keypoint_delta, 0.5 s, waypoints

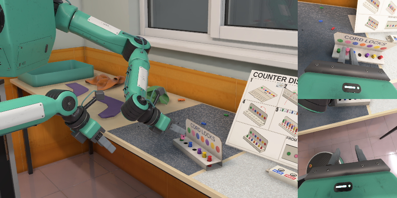R -139 438 965, 50 78 37, 59 0 -81, 49. L 104 475 1160, 77 55 34, 41 -1 -91, 13. Camera 552, -1 29 96, 100 2 0

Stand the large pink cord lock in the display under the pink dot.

R500500500500500500500500500 L513515507498500503502500495
